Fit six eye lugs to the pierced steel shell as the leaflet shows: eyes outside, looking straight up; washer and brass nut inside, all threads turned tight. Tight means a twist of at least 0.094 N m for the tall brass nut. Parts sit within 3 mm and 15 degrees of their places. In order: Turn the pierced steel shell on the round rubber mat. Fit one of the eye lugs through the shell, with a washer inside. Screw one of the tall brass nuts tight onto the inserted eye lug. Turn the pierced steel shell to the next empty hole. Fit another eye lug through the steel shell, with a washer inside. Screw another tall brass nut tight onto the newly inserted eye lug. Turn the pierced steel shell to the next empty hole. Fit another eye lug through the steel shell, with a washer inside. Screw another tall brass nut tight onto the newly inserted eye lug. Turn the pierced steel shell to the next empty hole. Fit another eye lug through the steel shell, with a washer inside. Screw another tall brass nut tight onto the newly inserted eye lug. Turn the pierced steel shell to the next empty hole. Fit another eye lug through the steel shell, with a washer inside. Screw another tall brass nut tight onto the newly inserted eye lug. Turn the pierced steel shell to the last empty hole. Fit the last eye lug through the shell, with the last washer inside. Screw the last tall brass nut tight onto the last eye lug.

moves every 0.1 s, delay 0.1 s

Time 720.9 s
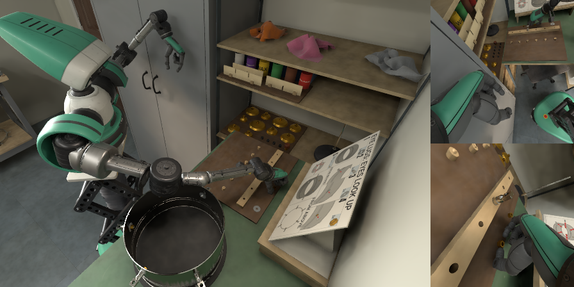C542 R565706404527594479560500580014t517526607i517568608m506543574r490540566l479539560e462642367 L450624520474594476403476510018t515476625i515430626m507457574r490460566l478461560e380625564

Rt500503500i500497500
Rt500505500i500495500
Ri500495500
Ri501495500
Ri501495500
Rt500501500i500495500
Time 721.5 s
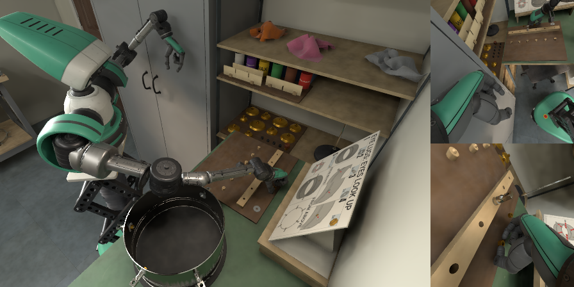C542 R565706404527594479560500580006t517531607i518562608m506543574r490540566l479539560e462642367 L450624520474594476403476510018t515476625i515430626m507457574r490460566l478461560e380625564

Rt500502500i500495500
Rt500503500i500495500
Rt500500499i500499499
Rt501502498i501497498m500500499r500500499l500500499
Rt501504497i501495496m500500497r500500497l500500497
